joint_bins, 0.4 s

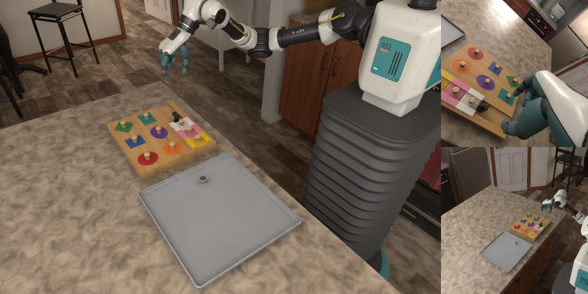R joints 31 60 106 57 -89 14, 495 -477 193, 3 -1 -100, 100 -3 4, 32, tips 15 14 124, 15 80 125, 6 43 74, -10 40 66, -21 39 60. Torso joints 376. Base. Camera 936 372 662, -45 -62 -64, -80 60 -1

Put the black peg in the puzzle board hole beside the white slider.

done
